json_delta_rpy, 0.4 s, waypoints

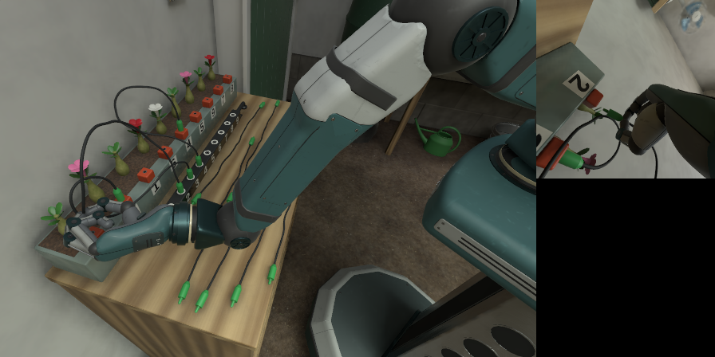R 462 628 1000, 91 38 14, -40 91 15, 0, tips 18 40 106, 19 51 108, 6 45 62. Base. Camera 112 580 1335, 50 -47 -72, -64 -77 6

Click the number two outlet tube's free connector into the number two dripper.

{"arm": {"position": {"x": 2.1, "y": 1.5, "z": -0.4}, "rotation": {"roll": -1.7, "pitch": 3.2, "yaw": -0.1}, "thumb": {"thumb_x": 0.2, "thumb_y": 5.5, "thumb_z": -3.0}, "index": {"index_x": 1.1, "index_y": -6.8, "index_z": -4.1}, "middle": {"middle_x": 0.0, "middle_y": 0.1, "middle_z": 0.0}}, "base": {"forward": -0.1, "left": 0.0, "turn_left": 0.0}}
